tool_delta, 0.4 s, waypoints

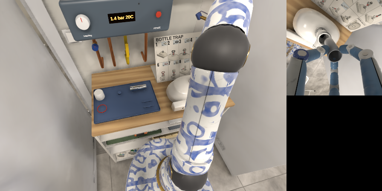R 316 361 581, 13 95 28, 94 -21 28, 26, tips 0 -20 146, 18 10 146, -19 11 146. Base. Camera 713, 0 80 61, 100 0 0

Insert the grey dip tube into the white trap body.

R496498510501495514485t500515493i481490490m519489490 B500500500
